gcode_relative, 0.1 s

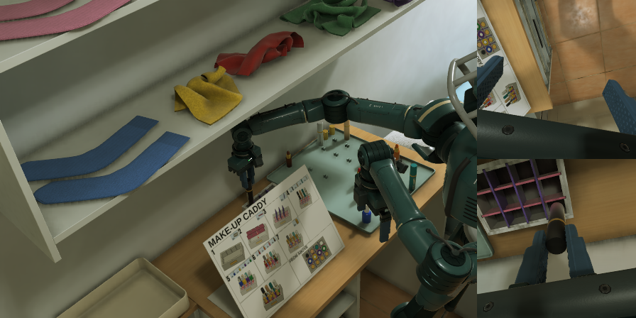R 544 -522 148, 0 0 -100, 87 49 0, 20. L 351 -32 330, 0 0 -100, 0 100 0, 110. Base. Camera 856 904 1362, -16 -78 -61, -95 28 -12

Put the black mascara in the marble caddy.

T1 G91 G1 X-1.1 Y0.1 Z-3.3 A0.0 B0.0 C0.0 S0.0
